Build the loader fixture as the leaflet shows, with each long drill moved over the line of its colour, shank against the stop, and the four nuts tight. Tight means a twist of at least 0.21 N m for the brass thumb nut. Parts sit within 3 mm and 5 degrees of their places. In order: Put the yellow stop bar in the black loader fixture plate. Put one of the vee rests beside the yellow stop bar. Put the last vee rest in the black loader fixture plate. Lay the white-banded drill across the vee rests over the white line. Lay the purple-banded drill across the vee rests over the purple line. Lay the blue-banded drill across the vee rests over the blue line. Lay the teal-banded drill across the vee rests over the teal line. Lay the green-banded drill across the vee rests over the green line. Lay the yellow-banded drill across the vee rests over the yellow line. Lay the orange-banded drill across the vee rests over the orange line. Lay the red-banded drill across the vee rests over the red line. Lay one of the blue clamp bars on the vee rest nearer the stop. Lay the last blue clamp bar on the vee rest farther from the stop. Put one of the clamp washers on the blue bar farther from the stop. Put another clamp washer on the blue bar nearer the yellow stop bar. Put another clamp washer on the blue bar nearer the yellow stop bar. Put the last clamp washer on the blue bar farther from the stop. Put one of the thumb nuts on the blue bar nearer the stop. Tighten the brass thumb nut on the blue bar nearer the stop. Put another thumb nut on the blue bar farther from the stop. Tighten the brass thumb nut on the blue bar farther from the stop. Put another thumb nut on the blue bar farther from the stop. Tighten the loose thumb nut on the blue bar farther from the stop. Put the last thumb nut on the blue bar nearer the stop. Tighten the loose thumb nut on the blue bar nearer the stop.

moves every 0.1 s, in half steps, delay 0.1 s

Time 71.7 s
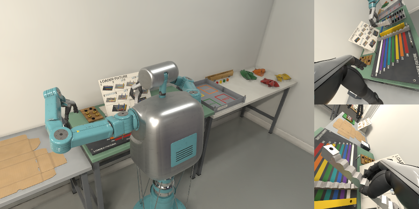C530 R467694614500600500400500494016t515531624i524562625m506563625e561667628 L380682526500600500482500402096t515512623i521394624m504394625e401656441

R434498409500470500500e416500488
R433500407498468501500e413498482
R434510409498470501500
R437520412500470500500
R440532415500472500500
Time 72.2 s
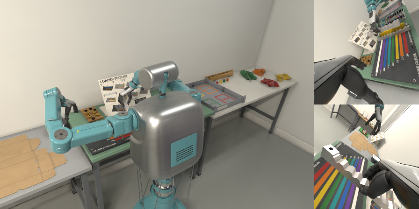C530 R450696590500600500406500467016t515531624i524562625m506563625e539668624 L380682526500600500482500402096t515512623i521394624m504394625e401656441

R442544418498474501500
R448550428500476503500
R458546439501480502500
R465536451500484500500
R474526464498488501500
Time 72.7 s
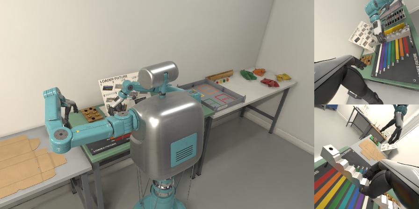C530 R437708571500600500415500447016t515531624i524562625m506563625e521674615 L380682526500600500482500402096t515512623i521394624m504394625e401656441

R485516479498492501500
R495504491
R500498497
hold
hold
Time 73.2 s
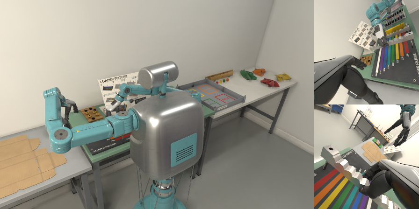C530 R434711567500600499418500443016t515531624i524562625m506563625e517676611 L380682526500600500482500402096t515512623i521394624m504394625e401656441

R500498500
R500502500500502503500
R500506500501502504500
R501508502501502504500
R500506503501502504500
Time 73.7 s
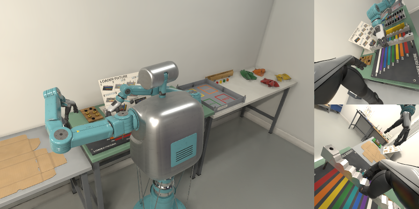C530 R434713567498600500417498444016t515531624i524562625m506563625e518677611 L380682526500600500482500402096t515512623i521394624m504394625e401656441

R500506503
R500504500
R499504498t504522492i497487496m500488495
hold
hold
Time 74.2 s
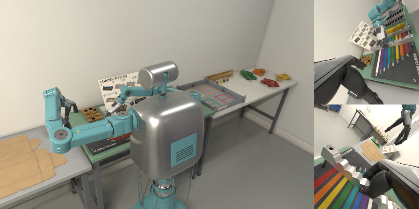C530 R433715567497600500417497445016t515531624i523562626m506563625e518679611 L380682526500600500482500402096t515512623i521394624m504394625e401656441

hold
R502498499
R502502499e503496503
R502506499e503498503
R502506499e503502500
R502506499e503504500
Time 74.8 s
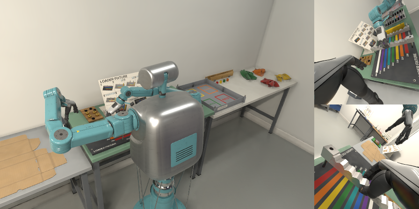C530 R434716567497600500417497444016t515531624i523562626m507563625e519679612 L380682526500600500482500402096t515512623i521394624m504394625e401656441

R501504502e503502500
R501504502500498500500e501502502
R500502500500500500500e500502500
R500502500
R499500498500502500500
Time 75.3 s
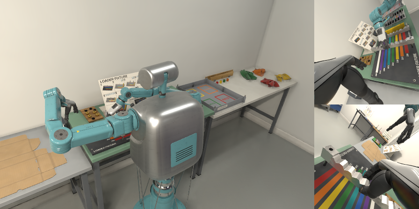C530 R434718567497600500417497444016t515531624i523562626m507563625e519680611 L380682526500600500482500402096t515512623i521394624m504394625e401657441

R499500498
R502500499
R502502499
R500504500
R500504500
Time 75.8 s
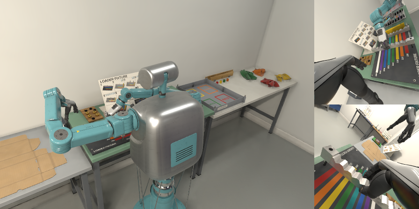C530 R434719567497600500417497445016t515531624i523562626m507563625e519681611 L380682526500600500482500402096t515512623i521394624m504394625e401656441

hold
hold
hold
R501516502
R501536502
R500544500499498498500
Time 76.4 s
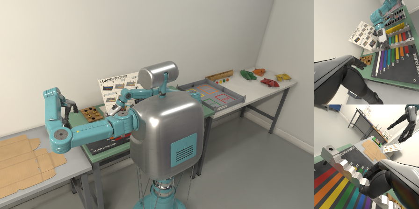C530 R434721567497600500417497445016t515531624i523562626m507563625e519682611 L380682526500600500482500402096t515512623i521394624m504394625e401656441

R500538500
R500526500498500501500
R500514500
R500506500
hold
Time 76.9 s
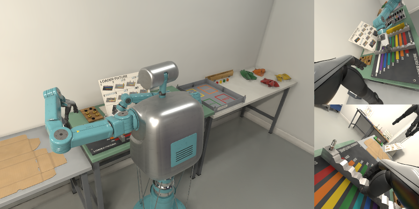C530 R434730567497600499417497444016t515531624i523562626m507563625e520687610 L380682526500600500482500402096t515512623i521394624m504394625e401656441

Rt502522492i499487495m499489494
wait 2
R500500500t501512497i499494498m500494498
Rt500501500i499500500m500500501
Rt500499500i499501500m500501500
Rt500499500i499502500m500502500
Rt500498500i500502500m500502500
Rt500498500i500503500m500503500
Rt500495500i500505500m500504500
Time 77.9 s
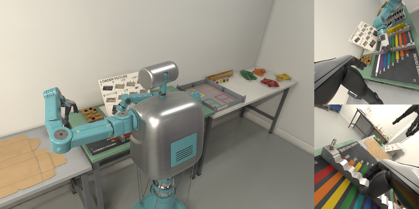C530 R434730567497600499417497444022t515528624i523565626m507565625e520687609 L380682526500600500482500402096t515512623i521394624m504394625e401656441

Rt500496500i501504500
hold
hold
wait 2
R500488500
R500468500
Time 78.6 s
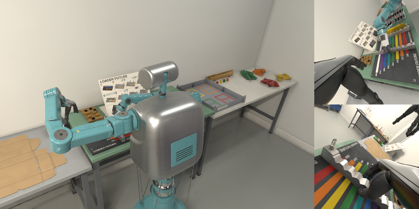C530 R434730567497600499417497444030t515524624i524569626m507569625e520687609 L380682526500600500482500402096t515512623i521394624m504394625e401656441

R516454510500506500500
R543454529500516500500e543474537
R567460547498524501500
R582470556498530501500
R589482560498532501500t500501500i500499500
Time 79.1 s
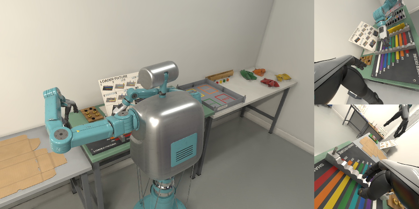C530 R444720574496600499411496455030t515524624i524569626m507569625e528682616 L380682526500600500482500402096t515512623i521394624m504394625e401656441

R591488562498534501500
R591494562498534501500t500502500i500498500m500499500
R591498562498534501500
R593500562498534501500t500503500i500498500m499498500
R593500562498534501500t501508498i499495499m499496499e616488503
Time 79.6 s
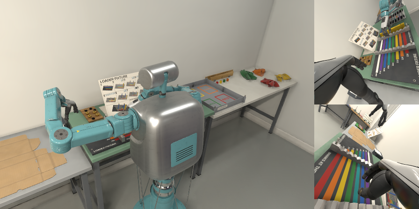C530 R467718590493600500401493484027t515526624i524567626m507568625e556683624 L380682526500600500482500402096t515512623i521394624m504394625e401656441

R592500561500532500500t500502500i500498500m500499500e614482494
R591500562500532500500t500507499i500496499m500496499e612478485
R591500562500534503500t499499501i501500500m500499500
R591502562500534503500t500503499i500497499m500498499
R591500562500534500500t501508498i499495499m500495499
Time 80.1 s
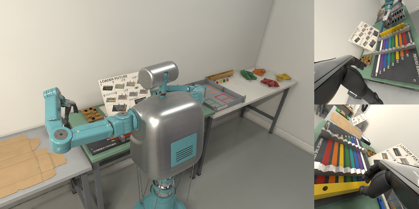C530 R491718606491600501402491515017t515531624i524563625m506564625e587679622 L380682526500600500482500402096t515512623i521394624m504394625e401656441

R591500562500534500500t500501500i499500500m500500501
R591500562501534502500t500505499i500499500m500498500
R592502561501534502500t499497501i500502501m500501501
R593500562501534502500t500505499i500497500m500496499
R592500563501534502500t500498501i500501500m500499500
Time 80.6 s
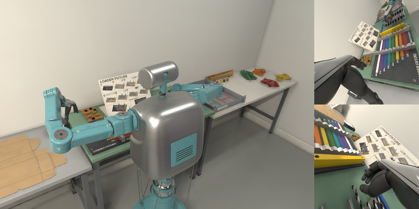C530 R515718623490599505411489544012t515535623i523562625m506562625e612668609 L380682526500600500482500402096t515512623i521394624m504394625e401656441

R591502562501534502500t501505499i500497499m500497499
R591506562501534502500t500496502i501500501m500500501
R589510560501534502500t500502500i500498500m500498500
R588516559501532502500t499496501i500501501m500501501e524472458
R581518554501530502500
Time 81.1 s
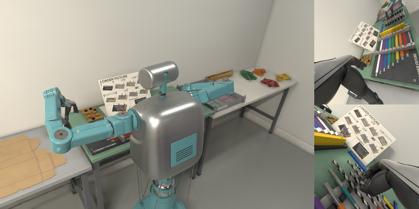C530 R539719639490599509429487569008t516536624i524560625m506559625e626655594 L380682526500600500482500402096t515512623i521394624m504394625e401656441

R569518546501526502500i500501500
R551516535503520500500
R537512524502514499500
R524506516500508500500
R511504506500504500500
